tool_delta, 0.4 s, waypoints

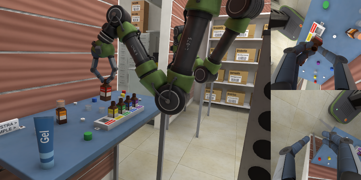R 290 92 1282, 0 100 -7, 4 -7 -100, 33, tips 0 -25 146, 12 24 146, -12 24 146. L -115 116 701, 8 100 0, -99 8 13, 5, tips 0 11 143, 12 -14 146, -12 -8 144. Base. Camera 1091, 1 22 98, 100 -4 0

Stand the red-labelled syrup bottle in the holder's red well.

R500500500500500500501t500500500i500500500m500500500 L523508558500500486495t500476487i500527486m500515493 B500500500
